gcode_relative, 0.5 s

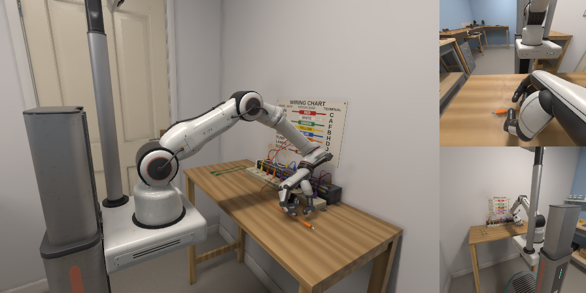R 546 -173 25, -19 -53 -83, -94 33 0, 7, tips 25 46 154, 26 88 156, 9 62 106, -14 57 94, -30 55 84. Base. Camera -81 -642 472, 48 84 -24, 87 -50 1

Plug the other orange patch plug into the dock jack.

G91 G1 X-0.1 Y-31.8 Z-20.5 A0.0 B0.0 C0.0 S7.2
